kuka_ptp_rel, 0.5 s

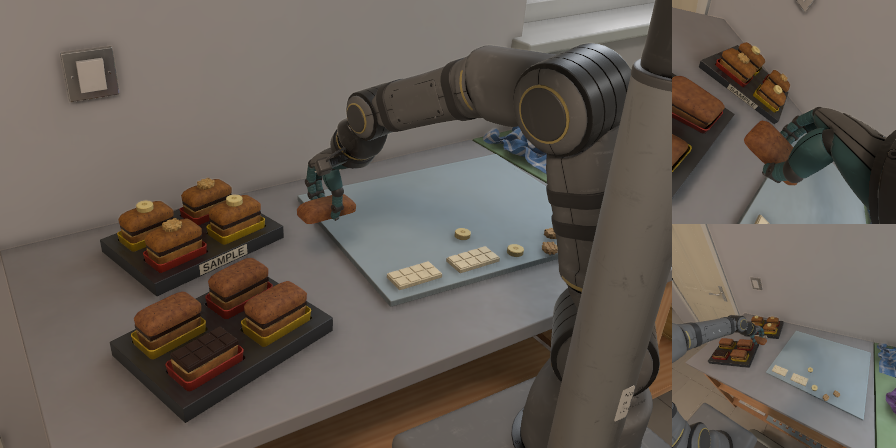R joints -45 10 -36 108 3 26 5, 523 94 162, 0 0 -100, 100 7 0, 37, tips 13 14 104, 17 64 105, 3 64 105. Torso joints 534. Base. Camera -325 532 693, 76 -41 -51, -47 -88 1

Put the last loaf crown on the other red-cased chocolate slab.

PTP_REL {A1 -18.47, A2 0.22, A3 -1.25, A4 -0.04, A5 -12.10, A6 2.23, A7 19.64}
GRIP(22.2)
